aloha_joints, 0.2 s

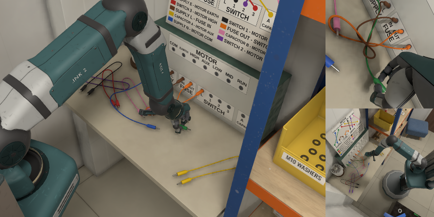R joints 26 64 102 -25 -19, 567 -242 815, -4 -20 -98, 98 -18 0, 1, tips 18 34 106, 19 57 107, 6 44 65. Torso joints 759. Base. Camera -258 -393 1717, 69 19 -70, 27 -96 1
[0.451, 1.122, 1.773, -0.428, -0.337, 0.01, 0.018, 0.034, 0.106, 0.019, 0.057, 0.107, 0.006, 0.044, 0.065, 0.759, 0.000, 0.000, 0.000]

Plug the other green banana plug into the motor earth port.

[0.452, 1.098, 1.789, -0.419, -0.338, 0.00, 0.019, 0.038, 0.104, 0.020, 0.052, 0.105, 0.007, 0.044, 0.063, 0.759, 0.000, 0.000, 0.000]
